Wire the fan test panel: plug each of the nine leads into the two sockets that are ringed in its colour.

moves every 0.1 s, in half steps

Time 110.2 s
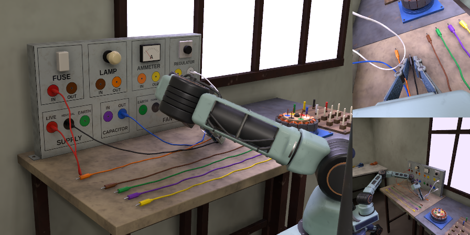C516 R536619611555570545564500423012e506559492

hold
hold
hold
hold
hold
R498496501
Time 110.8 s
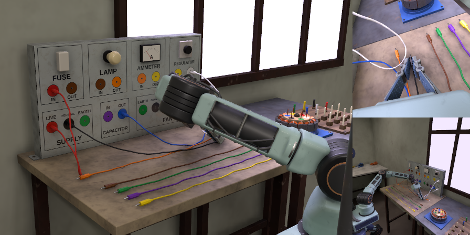C516 R535619611555570545564500423010e506559492

R498488501
R500470500500494500500
R498456501500486500500
R491450499500474500500
R485454498500466500500
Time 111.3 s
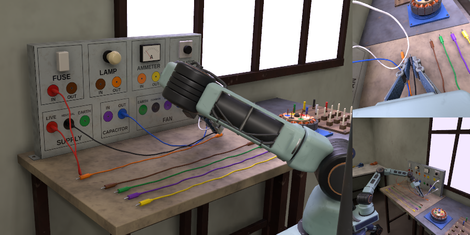C516 R534610611547571553574500433010e508552488

R482460497500464500500e521446458
R480464498500464500500
R478466496500464500500
R477468499500464500500
R473470500500464500500
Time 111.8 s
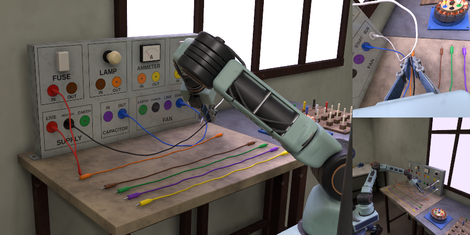C516 R528600610527571565592500462010e516535479

R469472501500464500500
R469474501501464502500
R465478502501462502500
R466480504500462500500
R466482504500462500500
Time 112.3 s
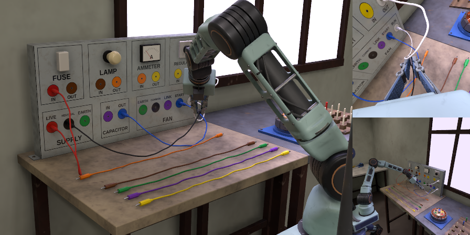C516 R519594611503571571600500496010e531520479

R468484506500464500500
R468486506501464502500
R466490506501462502500
R467492508501462502500
R464492511500462500500
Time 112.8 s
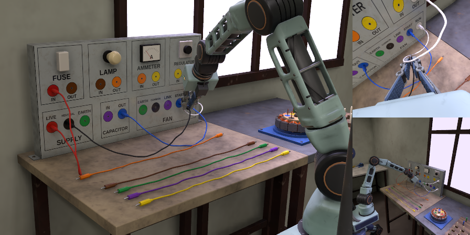C516 R510591613478570568595500530010e550509487

R460494512500462500500
R457498515501464502500
R452502521501464502500
R447514533500464500500
R448526541501468502500
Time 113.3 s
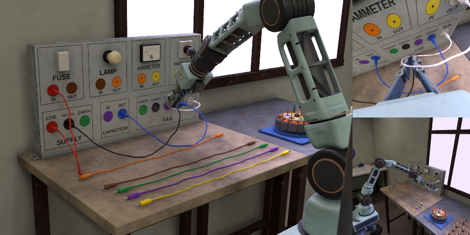C516 R498593620458571557580500560010e560510503

R455530539499480502500
R468526531
R479518519500498500500
R491512511
R497504505
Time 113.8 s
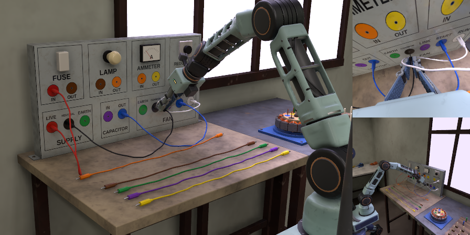C516 R491598627454570554576501565010e558516514

hold
hold
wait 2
R498500501500498500500
R497500503500496500500
R495502506500496500500
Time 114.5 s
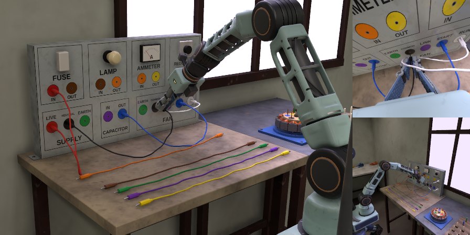C516 R491598627453570553575501566010e558517515

R494502508
R494500508
R494500508
R494500508
R492500509
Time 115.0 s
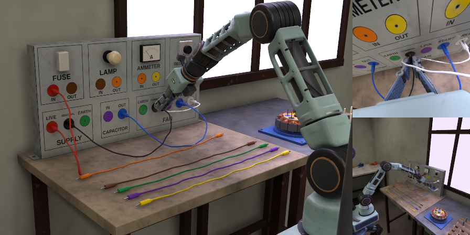C516 R490598629453571553575501566010e557518517

R490500509
R488500510
R489500512
R489500512
R486500515
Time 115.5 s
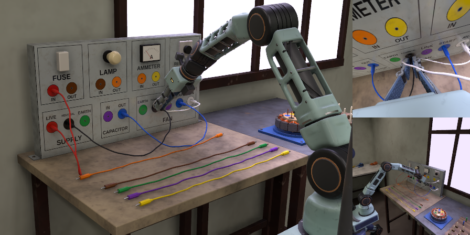C516 R489598630453571552575501567010e556520518

R484500517
R482500518
R479502521
R479502521
hold
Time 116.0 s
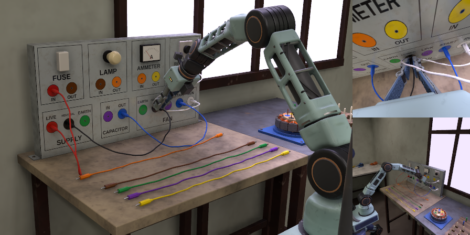C516 R488598631454572551575501567011e554521519

hold
hold
R484498515503502503500
R482498516501504502500
R482498516502504501500
hold
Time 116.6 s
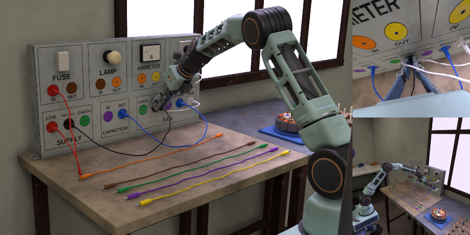C516 R487598631455574551576501565010e552522519

R482500518
hold
R482500518
hold
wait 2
R492500507
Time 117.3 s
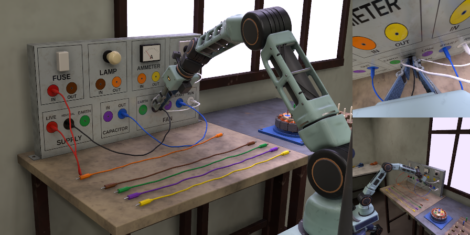C516 R487598632455574551576501565010e552522519

R498500499
hold
R498498499
hold
hold
R498498499500500500510
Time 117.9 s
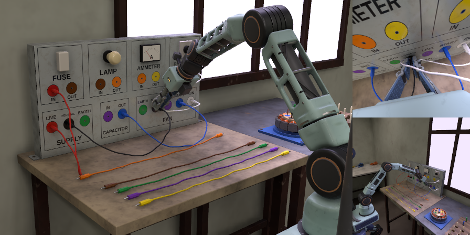C516 R487598631455572553576500565010e553521518

R498498499500500500507
hold
hold
R503500497
R508500491
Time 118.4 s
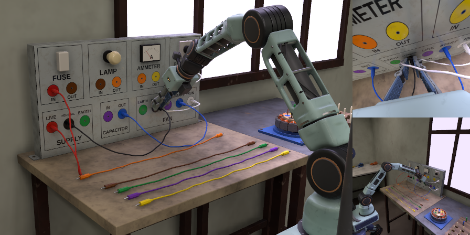C516 R487598631455572553576500565017e553521517

R508500491
hold
hold
hold
R500500500500500500491
R500500500500500500491
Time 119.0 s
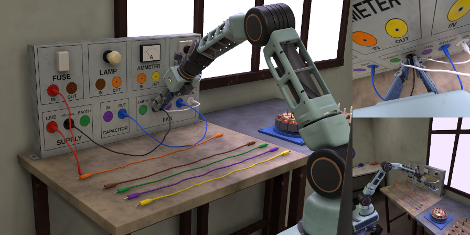C516 R488598630455572553576500565017e554520517

R500500500500500500491
R500500500500500500488
hold
hold
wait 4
R499498502
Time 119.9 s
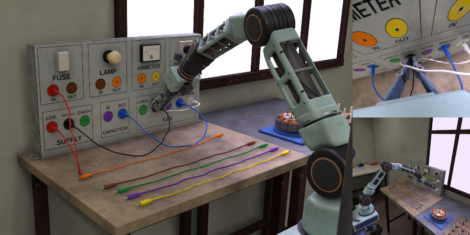C516 R488598630455572553576500565010e554520517

R495498506
R492500509
R491500511501500502500
R487500512
R486500515
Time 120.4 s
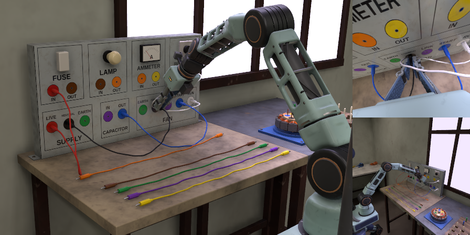C516 R488598630455573551576501565010e554521518

R482500518
R481500520
hold
R482498518
hold
R482500516
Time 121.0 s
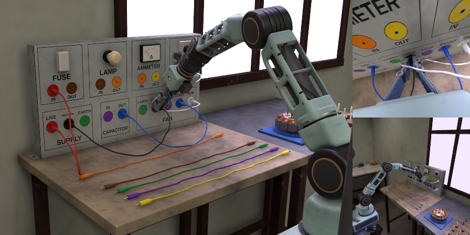C516 R488598631456574551576501565010e553522518

hold
R484502515
hold
R484500517
hold
R484500515
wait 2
